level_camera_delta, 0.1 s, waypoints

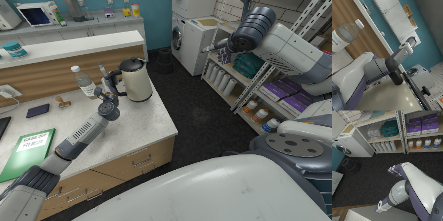R 210 241 512, -52 59 62, 85 33 40, 96, tips 15 -12 123, 21 106 124, 4 106 125, -13 107 122, -28 104 102. L -244 341 506, 49 -15 86, 87 5 -49, 0, tips 113 -47 53, 20 -36 70, 6 -36 67, -9 -33 62, -30 -49 106. Base. Head -23 53. Camera 564, 0 80 60, 100 0 0

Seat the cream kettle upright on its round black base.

R500500499500500500500 L491505523500463499500t500501501i500498497m501498493r500497495l500500500 B500500500 E499499
